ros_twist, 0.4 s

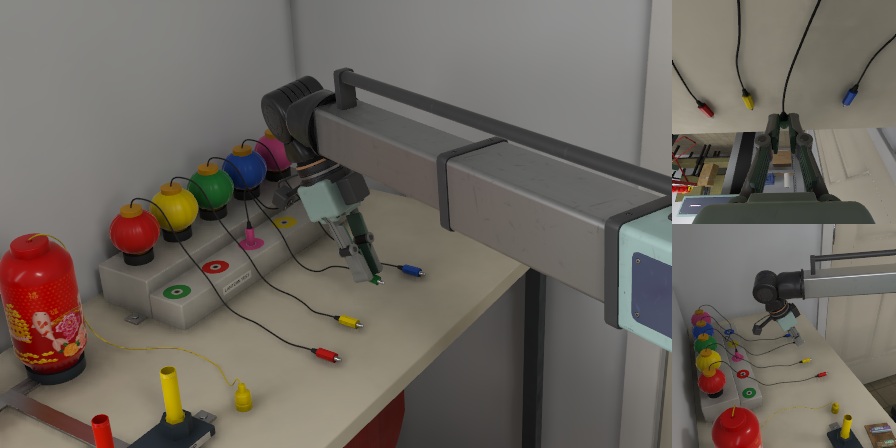R 795 -362 60, -41 -1 -91, 0 -100 0, 11. Camera 93 625 733, 54 -71 -45, -81 -58 -6

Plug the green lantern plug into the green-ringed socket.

twist: {linear: {x: 0.109, y: 0.133, z: 0.079}, angular: {x: -0.01, y: -1.02, z: 0.00}}
gripper: {position: 0.000}
